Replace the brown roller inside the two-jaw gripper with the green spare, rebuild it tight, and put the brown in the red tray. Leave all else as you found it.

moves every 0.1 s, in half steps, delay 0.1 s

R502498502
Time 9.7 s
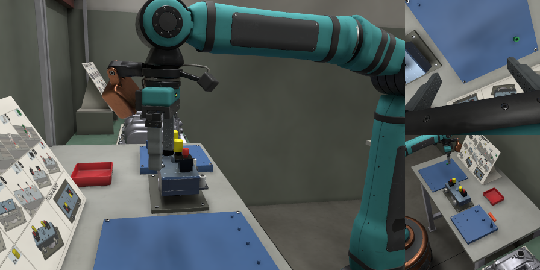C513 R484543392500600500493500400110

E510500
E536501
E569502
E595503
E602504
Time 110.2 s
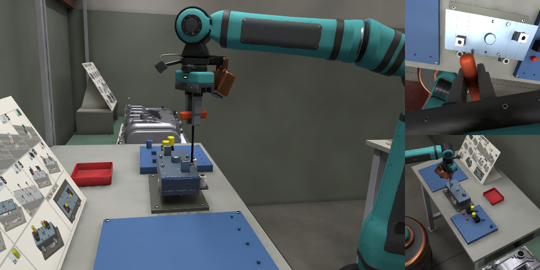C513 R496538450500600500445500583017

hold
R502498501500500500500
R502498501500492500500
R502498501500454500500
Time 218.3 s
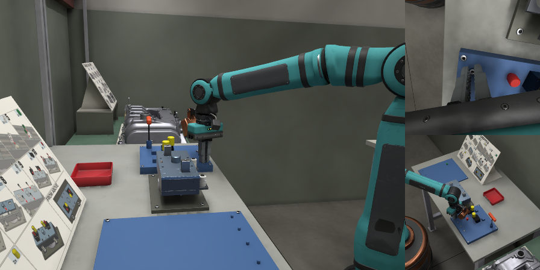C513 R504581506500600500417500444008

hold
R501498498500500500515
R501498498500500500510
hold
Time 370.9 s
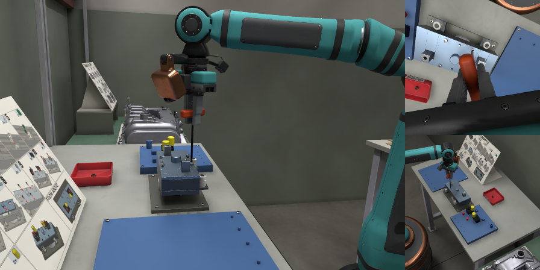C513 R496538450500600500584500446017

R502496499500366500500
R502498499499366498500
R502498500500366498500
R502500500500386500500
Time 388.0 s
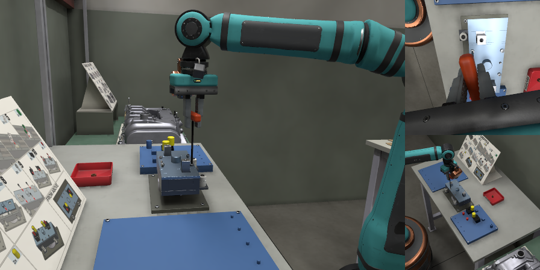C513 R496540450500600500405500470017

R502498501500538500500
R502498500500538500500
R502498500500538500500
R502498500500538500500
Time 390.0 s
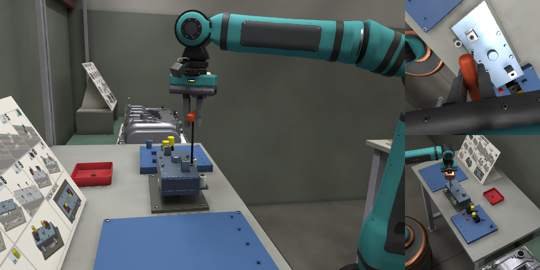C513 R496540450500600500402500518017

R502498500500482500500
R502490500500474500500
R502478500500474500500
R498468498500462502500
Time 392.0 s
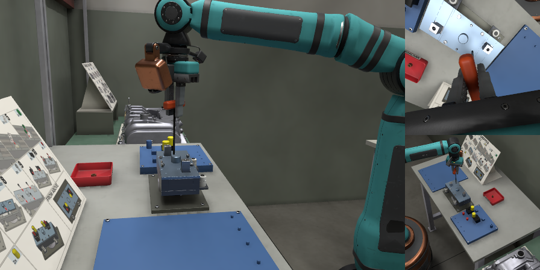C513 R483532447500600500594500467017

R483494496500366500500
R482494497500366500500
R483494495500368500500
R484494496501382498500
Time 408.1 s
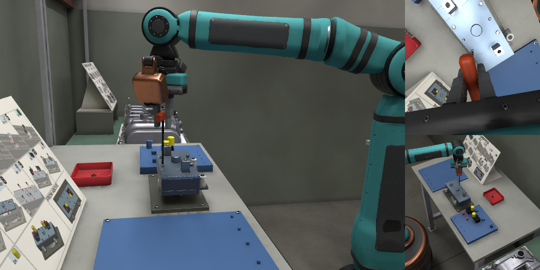C513 R477540446500600500587500450017

R502498499500634500500
R503498500500636500500
R503498500500636500500
R502498501500634500500
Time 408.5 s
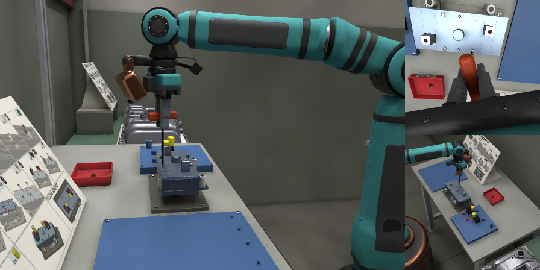C513 R477540446500600500531500405017

R502498500500634500500
R502498500500634500500
R502498500500634500500
R502498499500634500500
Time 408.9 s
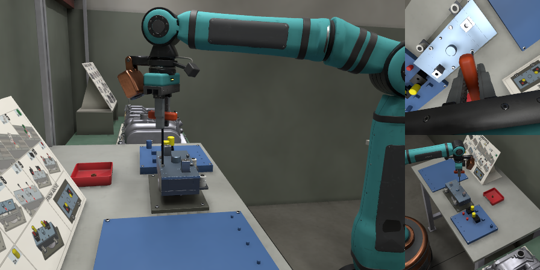C513 R477540446500600500451500413017

R502498499500634500500
R503498500500634500500
R503498499500634500500
R503498499500634500500
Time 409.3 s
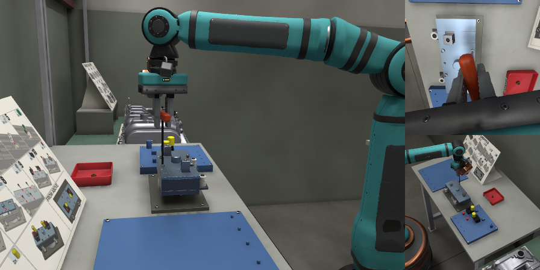C513 R477540446500600500403500476017

R502498498500636500500
R502498498500634500500
R502498499498634501500
R502498499498634501500
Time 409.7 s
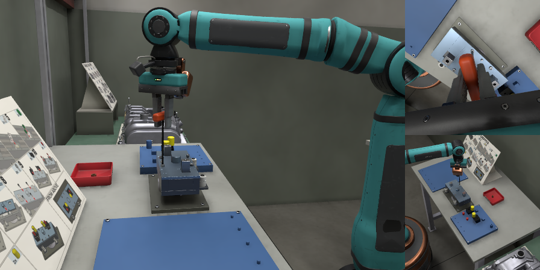C513 R477540446500600501423499564017

R503498500498636501500
R503498500500628500500
R503492499500588500500
R502488501498536499500
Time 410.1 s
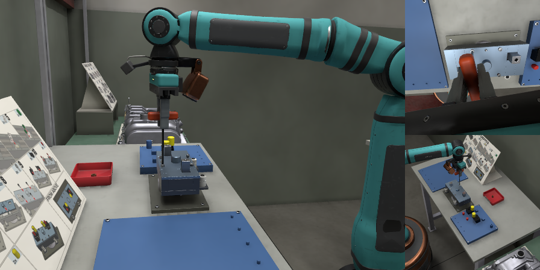C513 R477540446500600501488499599017

R502486500498466500500
R502490500500412500500
R502496500500378500500
R501498498502368501500
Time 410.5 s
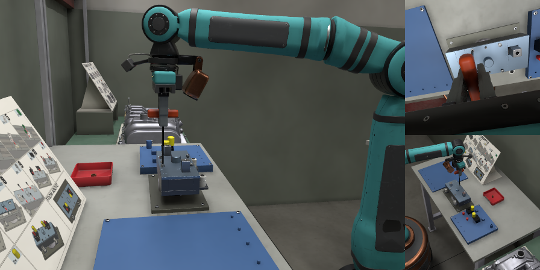C513 R477538446500600500461500592017

R503498499500366500500
R501496498502366501500
R503496500500366500500
R502496499500366500500
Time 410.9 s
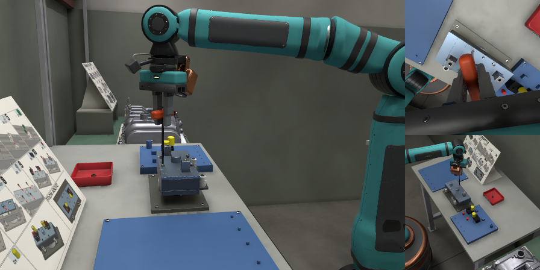C513 R477538446500600500406500534017

R502498500500366500500
R500498500500366502500
R502498500500366502500
R503498499500366500500
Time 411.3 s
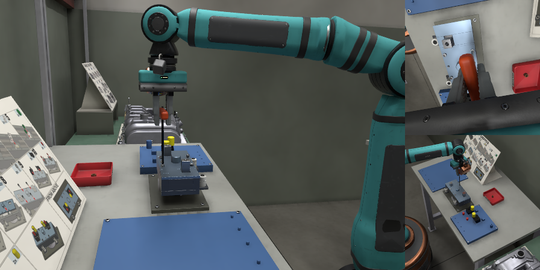C513 R477538446500600500416500445017

R503498499500366500500
R501498499500366500500
R502498499500366500500
R502496499500366500500
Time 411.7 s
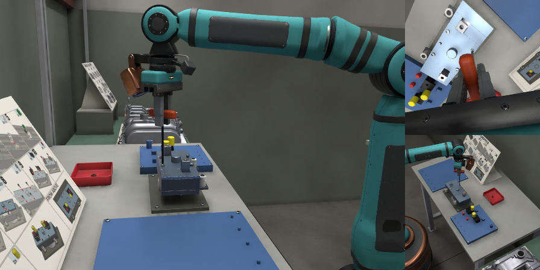C513 R477538446500600500474500404017

R502496500500366500500
R502496500500366500500
R504498499500366500500
R503498499500366500500
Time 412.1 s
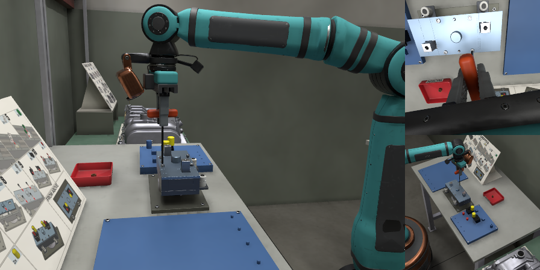C513 R477538446500600500553500415017

R503498500500366500500
R503498500500366500500
R503498501500364500500
R502498499499364498500
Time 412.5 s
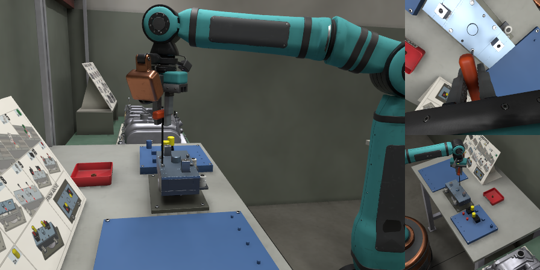C513 R477538446499600500598501481017

R502498500500366498500
R502498500500374498500
R504500501502412501500
R503502499502456501500
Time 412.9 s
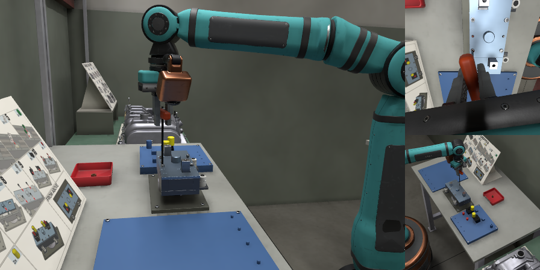C513 R477538446500600500578500562017

R503506500
R501506498500498500500
hold
hold
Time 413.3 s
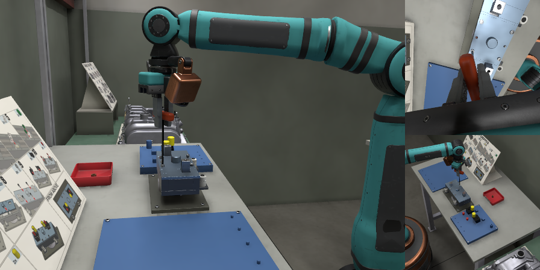C513 R477540446500600500575500567017

hold
R503498500500544500500
R503498500499588501500
R501498498499622502500
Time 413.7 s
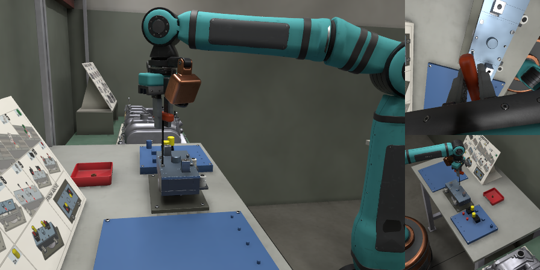C513 R477540446500600500583500556017

R503498499499628502500
R500498500500628500500
R502498500498628502500
R502498500498630502500
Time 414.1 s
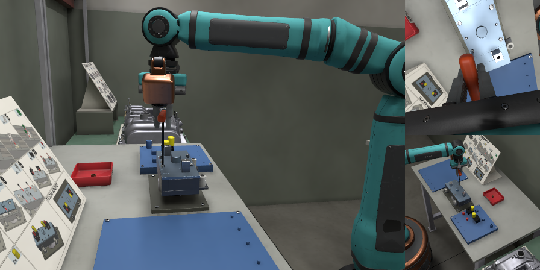C513 R477540446500600500596500472017

R502498499501630502500
R502498499500630500500
R500498500500630500500
R503498500499630502500
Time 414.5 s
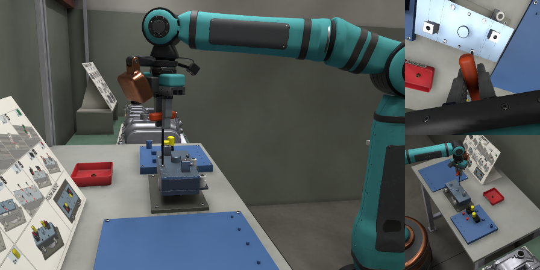C513 R477540446500600500547500412017

R503498499500630500500
R502498501500630500500
R502498500500630500500
R502498500500630500500
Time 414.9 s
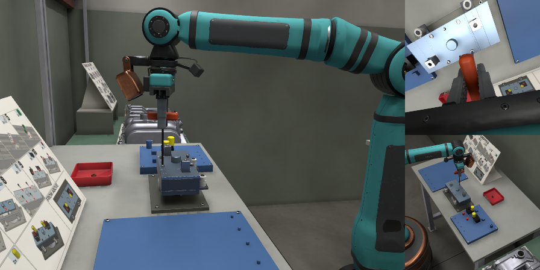C513 R477540446500600500469500405017

R502498499500622500500
R502498499500584500500
R502498499500542500500
hold
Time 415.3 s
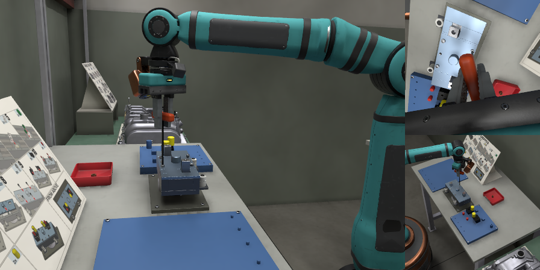C513 R477540446500600500424500435017

hold
hold
R503498500500514500500
R503498500500526500500
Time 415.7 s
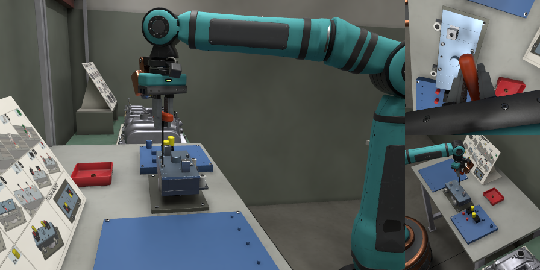C513 R477540446500600500420500440017

R503498500500536500500
R503498500500536500500
R503498499500536500500
R503498499500536500500
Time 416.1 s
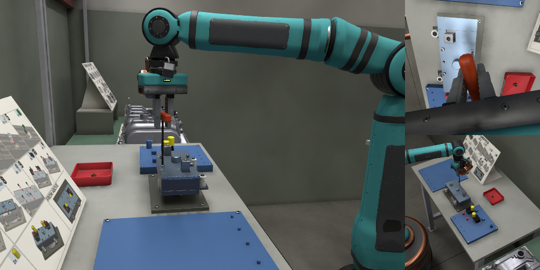C513 R477540446499600500409500459017

R502498501500538500500
R502498501498538499500
R502498501498538499500
R502498499500538500500
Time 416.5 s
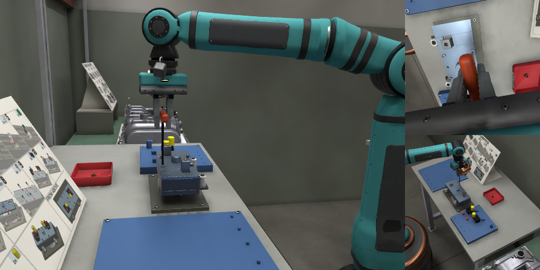C513 R477540447500600500402500479017

R502498498500538500500
R502498498500538500500
R502498500500538500500
R502498500500538500500
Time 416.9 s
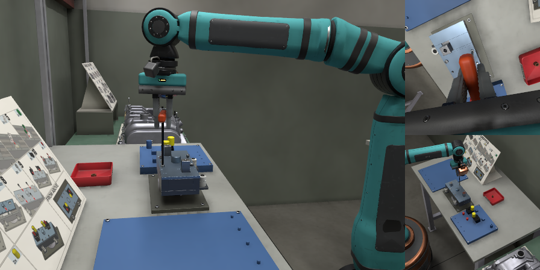C513 R477540446500600500400500501017

R502498500500530500500
R502498500500522500500
R502498500500516500500
R502498500500516500500
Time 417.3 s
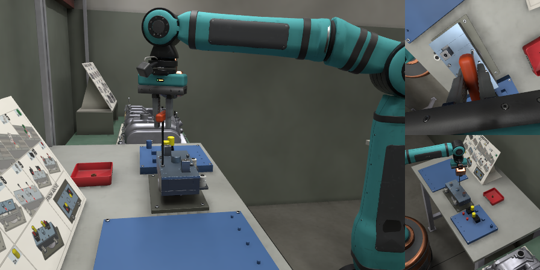C513 R477540446500600500401500516017

R502498500500516500500
R502498500500516500500
R502498500500516500500
R502498500500516500500
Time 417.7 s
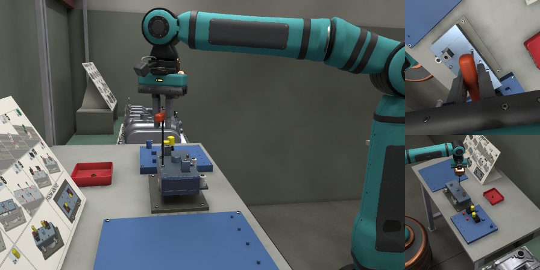C513 R477540446500600500403500524017

R502498500500514500500
R502498499500498500500
hold
hold
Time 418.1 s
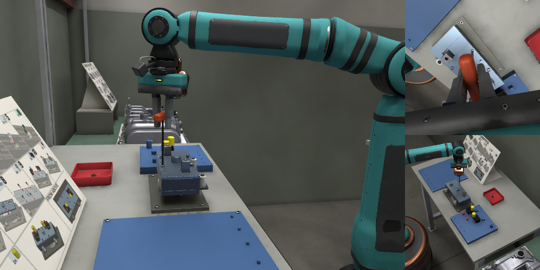C513 R477540446500600500403500525017

hold
hold
R502498500500488500500
R502494500500478500500
R504480501500472500500
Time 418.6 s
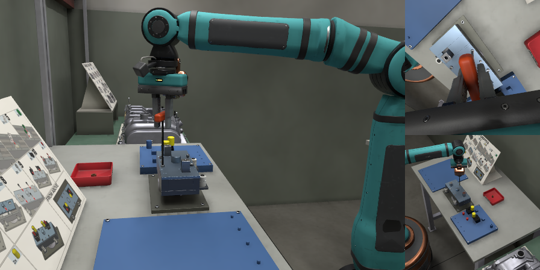C513 R477540446500600500402500519017

R505466505500468500500
R510460511500444500500
R514464517500414500500
R518476522500388500500
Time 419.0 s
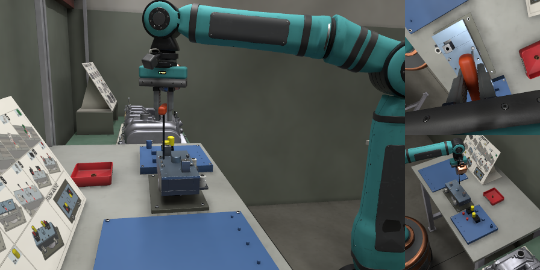C513 R478534448500600500401500487017

R521484525500378502500
R521490526499372502500
R521490525500372500500
R521490525500372500500
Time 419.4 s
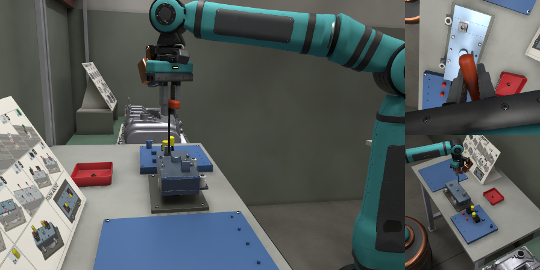C513 R481532452500600500438500422017

R521492527500372500500
R521494527500370500500
R520494525500370500500
R520494526500370500500
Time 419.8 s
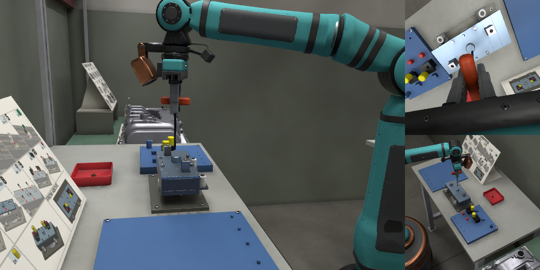C513 R485531457500600500512500401017

R519492524500372500500
R521492526500372500500
R520492525500370500500
R520492525500370500500
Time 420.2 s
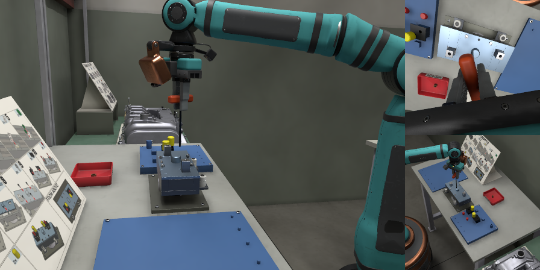C513 R488530462500600500585500447017

R521494524500370500500
R521494525502372499500
R519498524502386499500
R515502519502406500500
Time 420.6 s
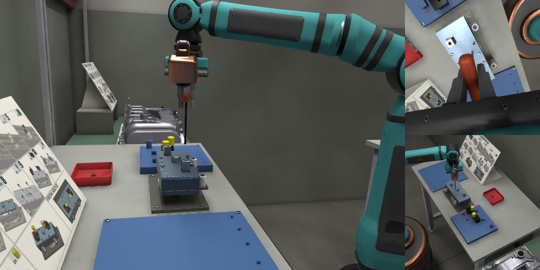C513 R491530466500600500599500512017

R511504511500438500500
R507502504500468500500
hold
hold
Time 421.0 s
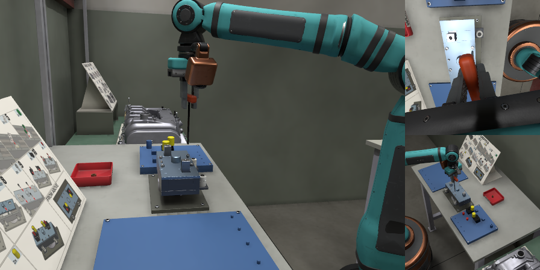C513 R492531468500600500592500539017

R500500500
R500512500500498500500
R502526501500496500500
R503536499500494500500
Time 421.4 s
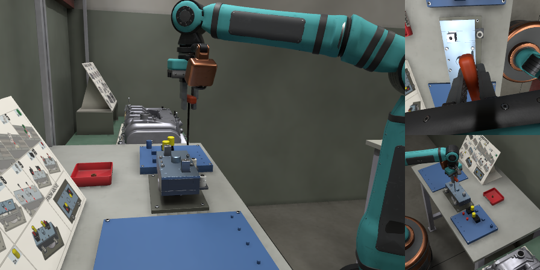C513 R492533468500600500592500540017

R503534499
R501528498500496500500
R503520499
hold
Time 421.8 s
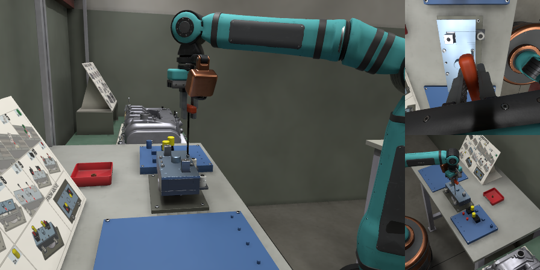C513 R492539468500600500591500542017

R503502499
hold
hold
R503498499500546500500
R503498499500594500500
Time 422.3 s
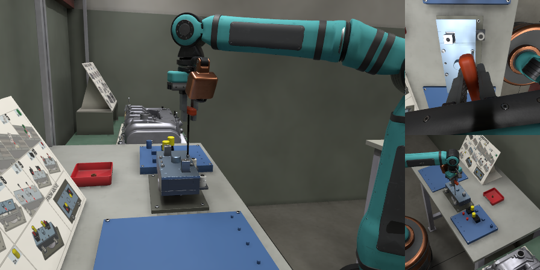C513 R492539468500600500591500541017

R501498498500628500500
R502498498500634500500
R502498498500634500500
R502498500500636502500
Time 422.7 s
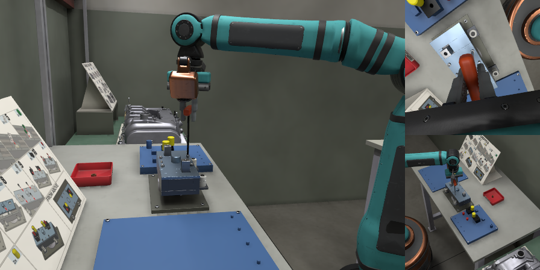C513 R492539468500600500595500469017

R502498499501636502500
R502498499500636500500
R501498499500636500500
R503498499500636500500
